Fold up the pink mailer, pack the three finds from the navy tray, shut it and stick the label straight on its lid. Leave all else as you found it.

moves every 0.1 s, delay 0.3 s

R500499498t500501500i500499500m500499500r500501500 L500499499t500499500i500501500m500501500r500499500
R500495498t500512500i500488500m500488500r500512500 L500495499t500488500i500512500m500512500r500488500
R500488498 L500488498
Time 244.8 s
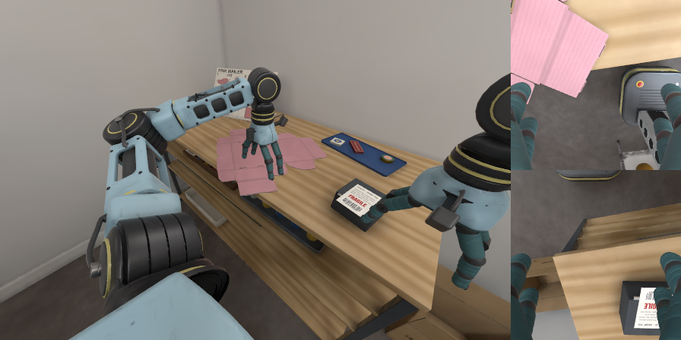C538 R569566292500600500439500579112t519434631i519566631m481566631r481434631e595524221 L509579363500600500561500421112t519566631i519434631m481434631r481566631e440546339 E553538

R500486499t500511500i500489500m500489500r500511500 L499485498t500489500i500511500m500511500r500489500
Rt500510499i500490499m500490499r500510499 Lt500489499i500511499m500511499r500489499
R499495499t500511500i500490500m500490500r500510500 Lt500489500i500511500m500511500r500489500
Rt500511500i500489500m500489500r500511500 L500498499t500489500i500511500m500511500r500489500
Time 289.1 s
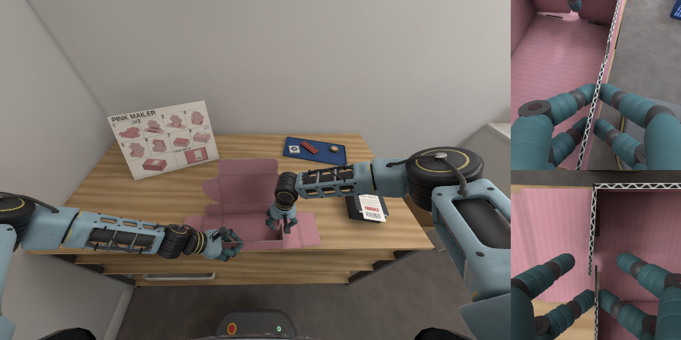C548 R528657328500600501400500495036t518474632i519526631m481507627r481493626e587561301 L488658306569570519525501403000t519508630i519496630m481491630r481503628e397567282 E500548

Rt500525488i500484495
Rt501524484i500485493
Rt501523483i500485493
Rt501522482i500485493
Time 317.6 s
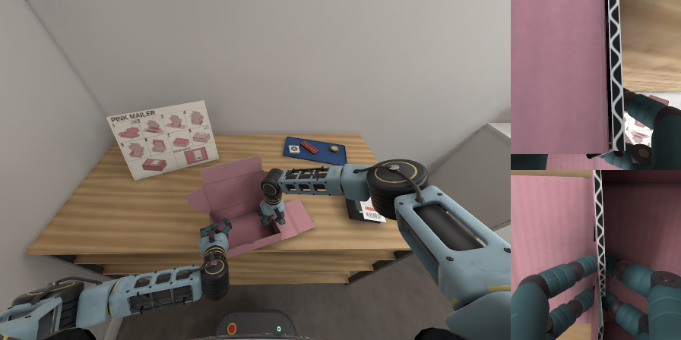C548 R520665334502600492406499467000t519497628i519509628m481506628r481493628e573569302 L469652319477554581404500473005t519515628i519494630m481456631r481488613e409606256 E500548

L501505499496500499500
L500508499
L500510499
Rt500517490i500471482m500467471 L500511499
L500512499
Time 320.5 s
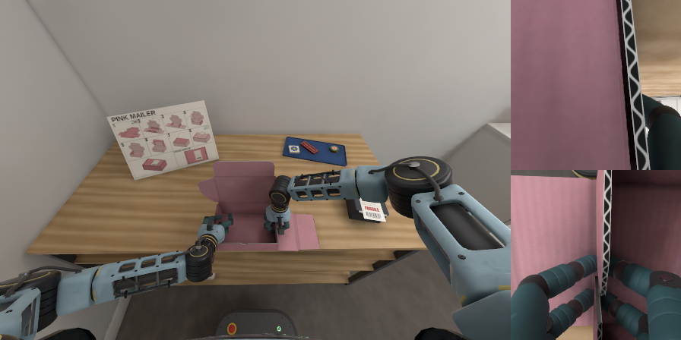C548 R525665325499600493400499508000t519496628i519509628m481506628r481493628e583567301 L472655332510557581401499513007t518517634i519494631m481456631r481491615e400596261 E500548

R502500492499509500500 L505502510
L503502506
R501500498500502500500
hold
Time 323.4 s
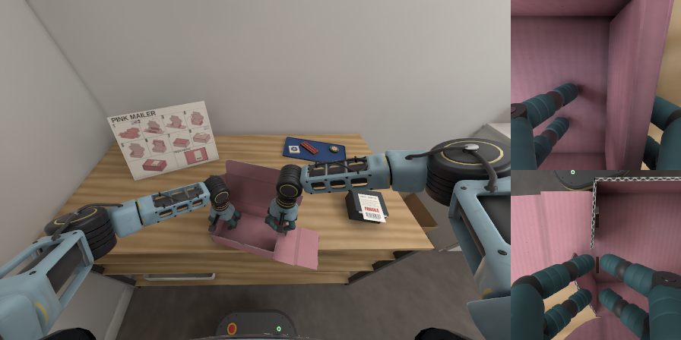C548 R526643320497600494404499527005t519490629i519512629m481511628r481488629e591554299 L476667332500600500404500528033t519527630i519478629m481466630r481527630e418588287 E500548

Rt500497501i500503501r500497501 Li500496501m500500501r500499500
R515503497503499508500t500503501i500496501m500498501r500503501 Lt500500501
R538508492507496522500 Lm500499501r500499500
R558517490511497536500t500504500i500495500m500496500r500504500 Li500496501
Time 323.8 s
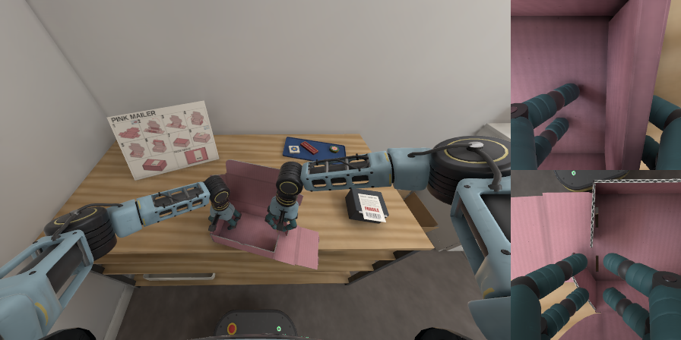C548 R526643320498600493404499527015t519484631i519515631m481516630r481484631e591554299 L476667332500600500404500528033t519527630i519478630m481466630r481527630e418588287 E500548

R565525494513502546500t500505500i500494500m500495500r500505500 Lt500499500i500497501m500501501
R556530503515507548500t500505500i500494500m500495500r500505500 Lr500498500
R539532513516512544500t500505500i500494500r500505500 Li500498501
R523533519517515538500t500505500m500495500r500505500 Lm500499500r500498500
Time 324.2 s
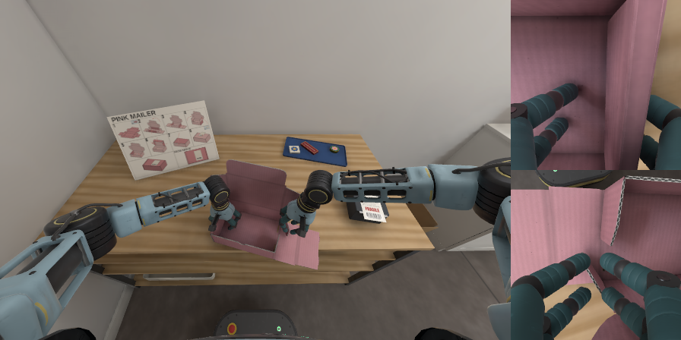C548 R539647318466594501408467523005t519489631i519510631m481512631r481488631e615558282 L476667332501600500404501528035t519527631i519477630m481466630r481528631e418588287 E500548

R501532521516515530500t500504500m500495500r500504500
R481530517514514523500t500502499i500495498m500497499r500503499
R463522505510514514500t500504498i500492497m500495498r500506498e485548485
R451513492505515506500t500505498r500506497
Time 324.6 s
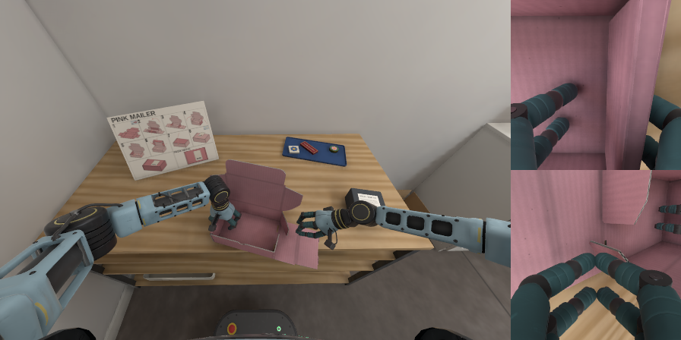C548 R546658324427565523439424523000t519494632i519507632m481507631r481493632e623572265 L476667333501600500404501528036t519527631i519476630m481466630r481528631e418588287 E500548

R443504484500515500500m500495498
R440498483497514496500
R446497495495513493500i500493497
R457498511495512491500t500507497i500490495m500492496r500509496
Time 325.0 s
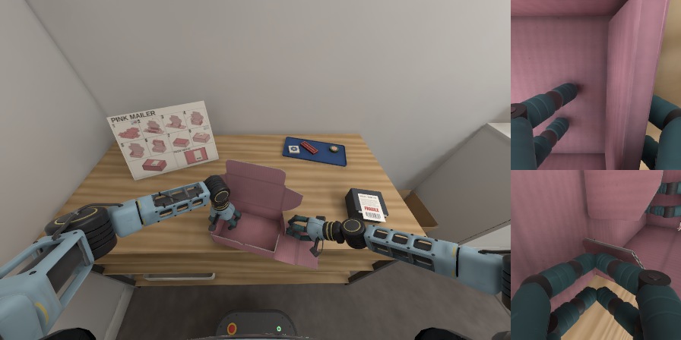C548 R531662322428558538449419527000t519494631i519506632m481507631r481494631e618583263 L475667333500600500404500528035t519527631i519476630m481466630r481528631e418588288 E500548

R471499524495508491500t500517491i500474485m500477487r500524486 Lm500500501
R481498530497505494500t500526483i500463471m500465474r500536473
R490498524t500527481i500460467m500463470r500538469
R496497513t500526482i500462468m500465472r500537470
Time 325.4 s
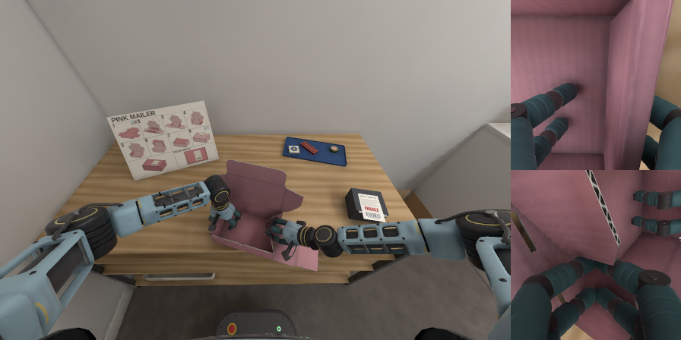C548 R518662326438565543447424538000t518495631i519505632m481505630r481495631e607575284 L476667332500600499404501528036t518527631i519476630m481465630r481527631e418588287 E500548

R502492494t500520488i500468477m500471480r500530479
R507484477t500517490i500471480m500475483r500527482
R514468469
R522454468i500471481m500475484e530460485
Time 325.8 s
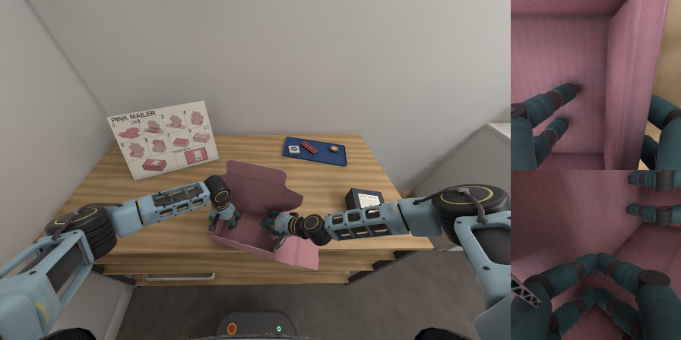C548 R516661330440567544446425539000t518496630i519505632m481505630r481495631e603572289 L476666332501600500404501528036t518527631i519475630m481465631r481527631e418588287 E500548

R529453464502502506500t500520488i500468477m500471480r500530479
R534463457505504514500t500523486i500465473m500468477r500534475
R537484449508507518500t500525484i500462469m500465473r500536471
R541504445509508518500t500526482i500461466m500464470r500538468
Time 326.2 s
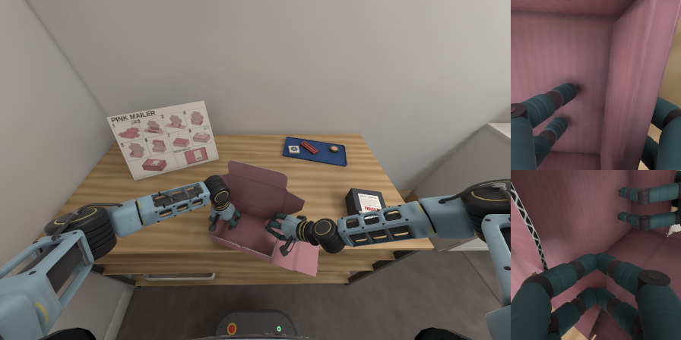C548 R524647318438565545448424539000t518496630i519505632m481505630r481495631e612562284 L476666332501600500404501528036t518527631i519475630m481464631r481526631e418588287 E500548

R541521443509508516500r500537468
R538533441509508515500i500461467r500537469
R534540441509507514500
R531545442510507514500t500524483i500462468m500465471r500536470
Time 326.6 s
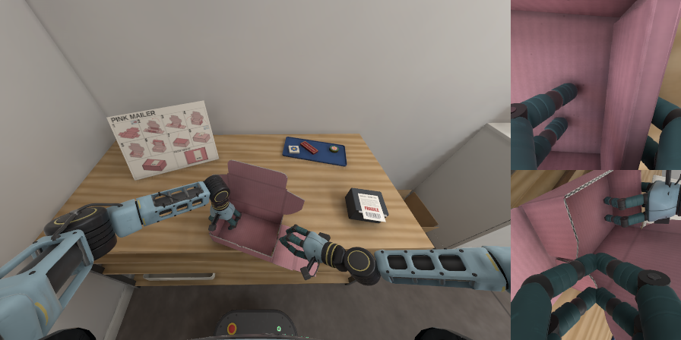C548 R536648302432547556468412535000t518496630i519505631m481505630r481495631e626569258 L476666333501600500404501528036t518528631i519476630m481464631r481526631e418588288 E500548

R530549448511509513500t500519488i500469477m500472480r500529479
R530553453513511512500t500513492i500477484m500481487r500521486
R528554471516513509500t500506496i500486491m500490493r500512492
R524553492520516506500t500500499i500497497m500500498r500502498
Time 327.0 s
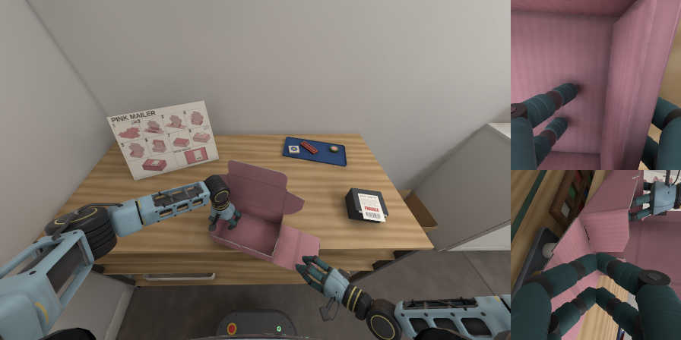C548 R547662285432530567485405527000t518496630i519505631m481505630r481495631e625579252 L476666333501600500404501528036t518528631i519476630m481464631r481526631e418588288 E500548

R516543516516514503500t500499500i500498498m500497498r500496501
R505525537511511501500i500497498m500493497 Lm500501500
R500510550m500483495r500498501 Lt500504499i500494500r500505500
R496500555m500477494 Lt500499499i500499500r500499500
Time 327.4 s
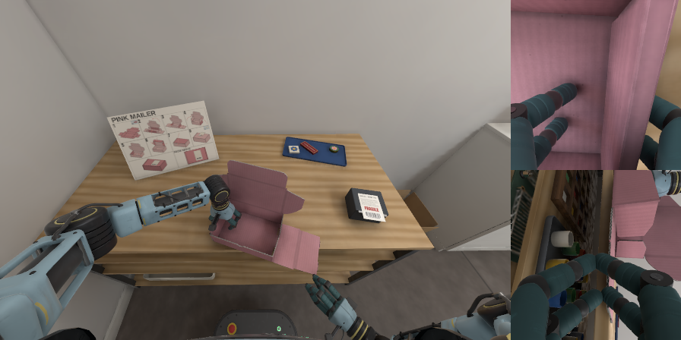C548 R554676282440511579495401510000t518493630i519506631m481522634r481499628e612599251 L476666333501600500404501528036t518527631i519475631m481465631r481526631e418588288 E500548

R496497546r500501500 Lt500498500
R496498530
Ri500496499m500477495r500502500
hold
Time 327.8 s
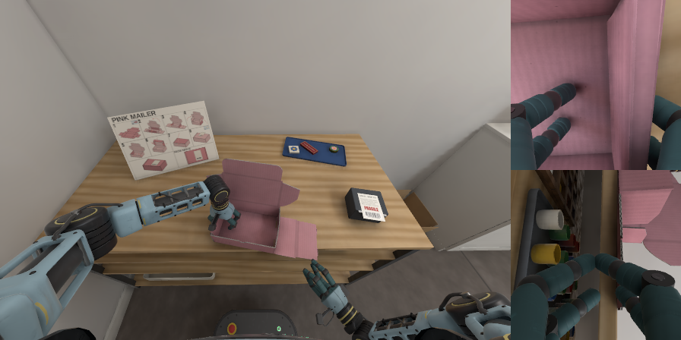C548 R554677296444506583496400505000t518493630i519506630m481526634r481497629e608601253 L475666333500600500404500527039t519530631i519475630m481468630r481533631e418588288 E500548

hold
Rm500479495
R500503502 L500503498t500493498i500506499m500503500r500483497
R504505489 L496500496500501500500t500483495i500519495m500518497r500467490
R507507476m500478494e501501494 L492498494500502500500t500473490i500533486m500534490r500454480
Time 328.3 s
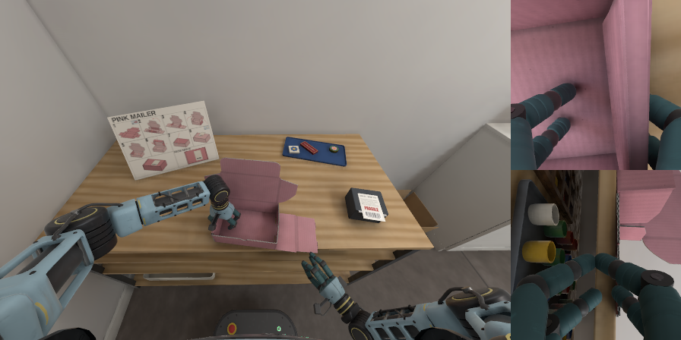C548 R553676298444506583496400505000t518493630i519506631m481523634r481498629e609601254 L475666333500600500404500527038t519529632i519475630m481467630r481534632e418588288 E500548

R504510463m500478494r500501500 L492496495t500471487i500537479m500542482r500450473
R498512457498500499500 L495494496t500481491i500525485m500531486r500461477
R493514456498501499500 L495496498t500485494i500531480m500519490r500466479
R491511461499502500500i500497498 L495498500i500530481r500470482
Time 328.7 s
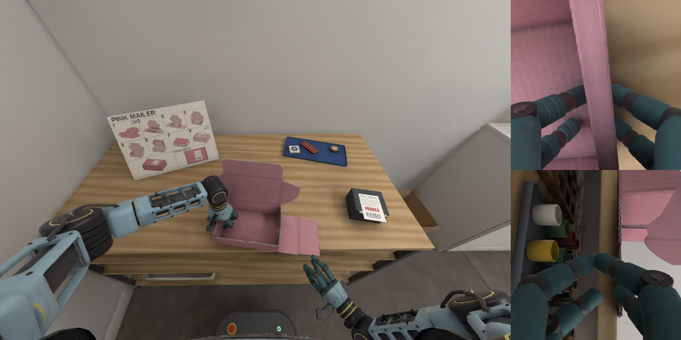C548 R555677292444507583496400505000t518493630i519506631m481526635r481499629e609601251 L473666331500600500404500528004t519510626i519490626m481492624r481514627e416588286 E500548

R492508474 L495499500m500520489
L495500500t500484493m500521488
L495499500m500522487
R500500498 L495500501
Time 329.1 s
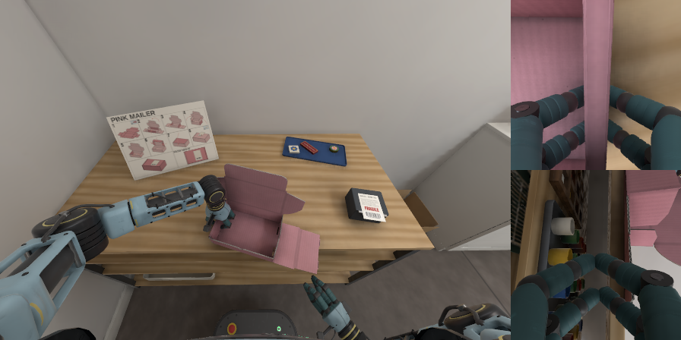C548 R552681279445508583496400507000t518493630i519506631m481509632r481497630e605605246 L471665332500600500404500529003t518511627i519492626m481491625r481511628e414587286 E500548

R500500499 L495500501
Rm500494497r500502499
L497499500
Rt500502499 Li500529479m500522486
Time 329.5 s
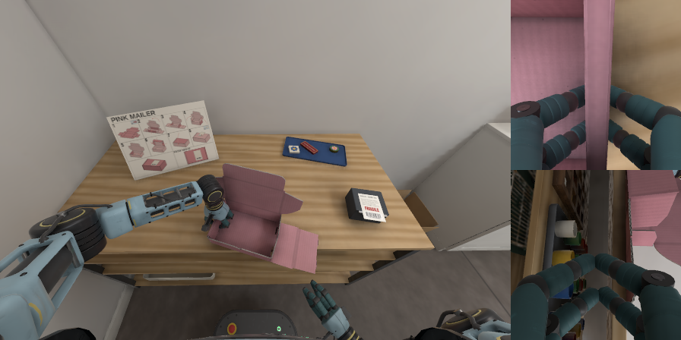C548 R552682278445508583496400507000t518493630i519506630m481509632r481496630e605606245 L470665332500600500404500529003t518511627i519492626m481492625r481511628e414587286 E500548

hold
Rm500495498
hold
hold
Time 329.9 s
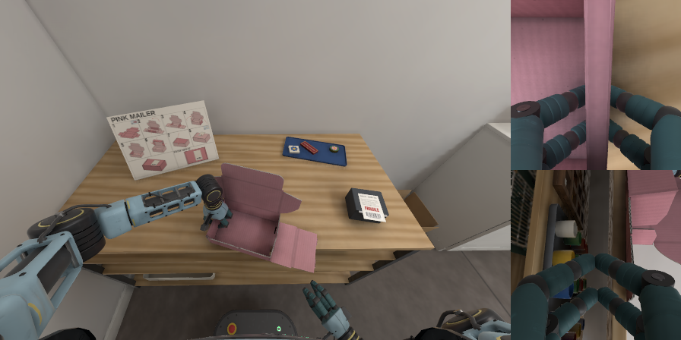C548 R552682278445508583496400507000t518493630i519506630m481508631r481495630e605606245 L469665332499600500404499529003t518511627i519492626m481492625r481511628e413587285 E500548

L500500498t500485494i500530478m500523485r500471482
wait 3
Rm500496498
hold
Lm500523484
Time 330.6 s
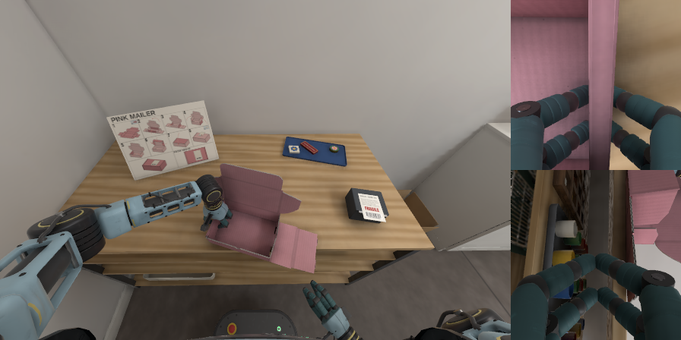C548 R552682278445508583496400507000t518493630i519506630m481508631r481495630e605606245 L470665332499600500404499529003t518511628i519492626m481492625r481511628e413587285 E500548

R499500499
Rr500502498
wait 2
Rr500503499 L499501497t500490496i500521487m500516490r500480490
L499502495t500498499i500505497m500504498r500495498
L500502494t500502500i500499500m500498500r500501500
R499500501i500496499 L502502495t500504500i500497500m500496500r500503499
R499500509 L503501497t500507501i500493501m500493501r500507500
R498499518 L504501498t500519502i500479503m500480504r500519501
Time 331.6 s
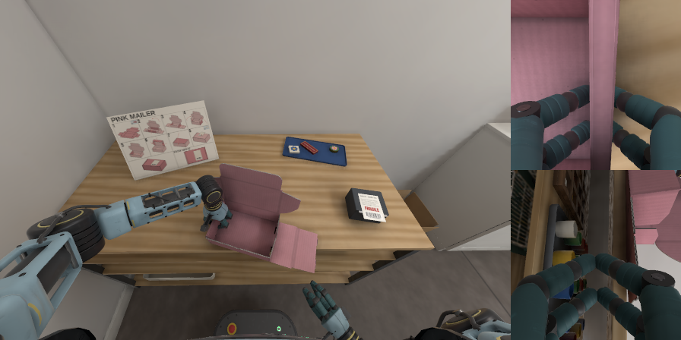C548 R552682278445508583496400507000t518493630i519506630m481508631r481495630e605606245 L469666331499600500404499529006t518512628i519491627m481491625r481513629e413587285 E500548

R498499526e499498513 L504500498i500478504m500482505r500520502
R497499529e499498515 L504500498t500512502i500484503m500484504r500514502
R497499530 L503500498i500492501r500506501
R496499529 L503501498t500502500m500495501
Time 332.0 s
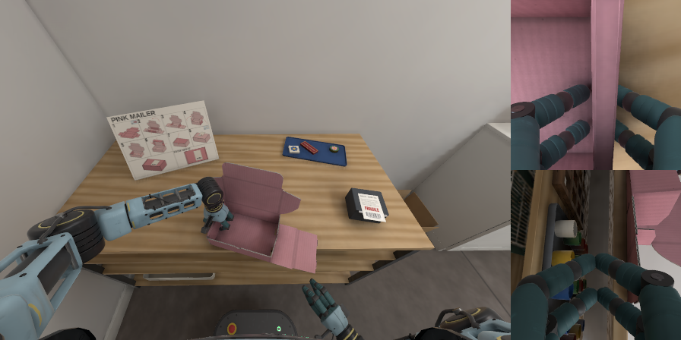C548 R552682283445508583496400507000t518493630i519506631m481508631r481495630e605606247 L471666330500600500404500529036t518528630i519476630m481476629r481527630e413588285 E500548

R496499529 L503502498i500498500
R497499528 L504503497t500501500i500498501
R498499521 L503505498i500497501m500498501
L502506498i500496501m500497501
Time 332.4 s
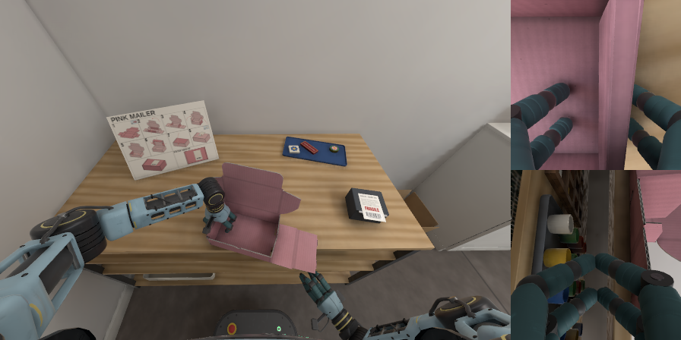C548 R551682291445508583496400507000t518493630i519506631m481508631r481495630e604605251 L472666330500600500404500529047t518532631i519469631m481469630r481533631e414588285 E500548

Li500494501m500496501
Li500493501m500495501
R500500500 Li500492501m500494501
hold
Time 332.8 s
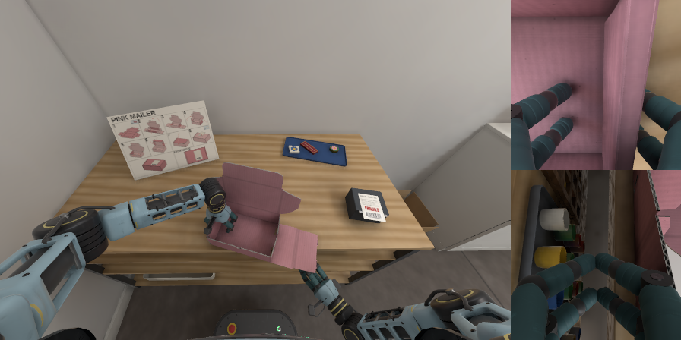C548 R550682298445508583496400507000t518493630i519506631m481508631r481495630e604605254 L473666330500600500404500529046t518533631i519471630m481470630r481533631e415588286 E500548

Li500491502m500493502
Li500490502m500492502
R501489499t500499500i500499499m500499499r500500499 Li500489502
R502471499500499500500t500487502i500512501m500510501r500488502 L501506498m500492502
R503458500500498500500t500475501i500525501m500523501r500475501e532468504 Li500489501m500491501
R503456500t500474501i500529501m500526501r500473501e531467503 Li500488501
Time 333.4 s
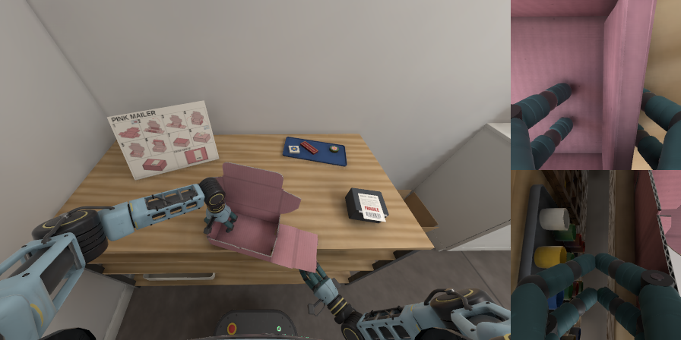C548 R550682298445508583496400507000t518493630i519506631m481508631r481495630e605604254 L473666330501600500404501529047t518533631i519470631m481469631r481533631e414588286 E500548

R501460500t500483499i500525499m500519500e525471502 Lm500491501
R499464500501498500500i500518497 Li500489501m500490501
R495465502501496500500
R491466504501494500500t500501500 Lm500494501
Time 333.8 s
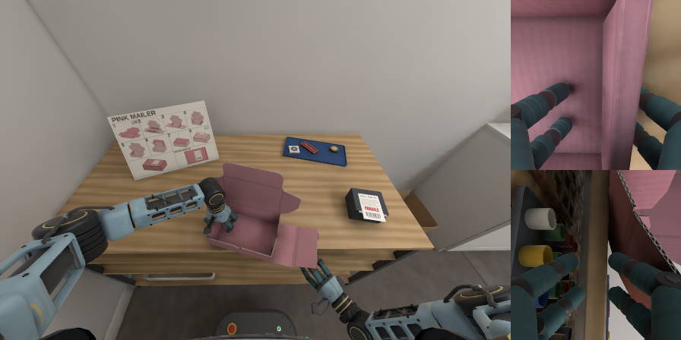C548 R551669298444509583495400508047t518467631i519531632m481530632r481470631e614595255 L473667330501600500404501529051t518533631i519466631m481467631r481533631e414588286 E500548

R488470509501491500500 Li500498501m500496501
R487476513499488500500i500502501r500501500 Li500500501m500498501
R486481516499486499500i500500501m500499500 Li500503501m500500501
R486484518498485498500i500498501 Li500504501m500502501
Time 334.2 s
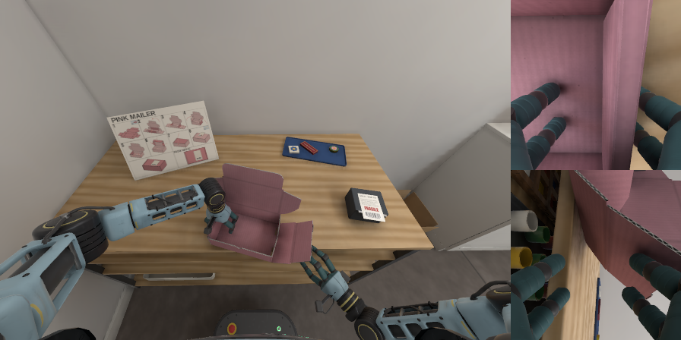C548 R549659299441509580494400507056t518466631i519538629m481534631r481466631e620587254 L473667330502600500404501529058t518533631i519459631m481462631r481533631e414588286 E500548

R486487519498484497500i500497501 Li500506501m500503501
R484491520497482497500i500497501 Li500507501m500504501
R483495521497482496500i500497501 Li500508500
R483497522496481495500 Li500509500m500505500
